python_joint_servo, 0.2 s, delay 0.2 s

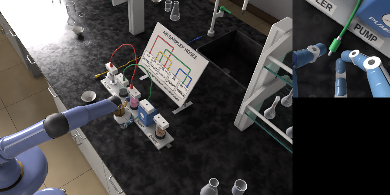R joints 6 59 43 78 137 -41 -75, 649 235 876, 24 22 -95, 50 -86 -7, 19, tips 0 -36 146, 7 5 147, -8 4 147. Torso joints 541. Base. Camera 587 -695 2152, 12 64 -76, 98 -18 0
arm.servo_j([0.104, 1.022, 0.746, 1.362, 2.392, -0.713, -1.302])
arm.gripper.move(0.019)
arm.move_thumb(0.000, -0.036, 0.146)
arm.move_index(0.007, 0.005, 0.147)
arm.move_middle(-0.008, 0.004, 0.147)
torso.move(0.541)
base.move(0.000, 0.000, 0.000)

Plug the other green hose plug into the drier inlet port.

arm.servo_j([0.103, 1.037, 0.747, 1.349, 2.390, -0.718, -1.313])
arm.gripper.move(0.018)
arm.move_index(0.007, 0.004, 0.147)
arm.move_middle(-0.007, 0.004, 0.146)
